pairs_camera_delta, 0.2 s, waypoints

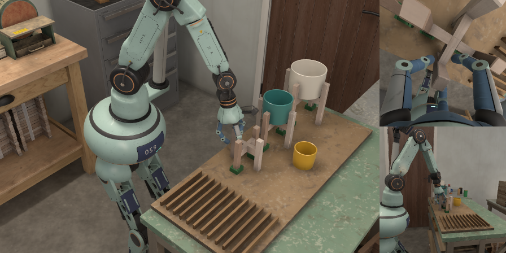R 167 50 1602, 19 85 48, -67 47 -57, 39, tips 0 -27 147, 25 14 147, -23 13 146. Base. Camera 1118, -1 -80 -61

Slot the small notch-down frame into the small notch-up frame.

position x=+0 y=-25 z=-19 rotation rx=+0.2 ry=+0.1 rz=+0.0 grip=+1 thumb thumb_x=+0 thumb_y=+0 thumb_z=+0 index index_x=+1 index_y=+0 index_z=+0 middle middle_x=+0 middle_y=+0 middle_z=+0 | base forward=+0 left=+0 turn_left=+0.0
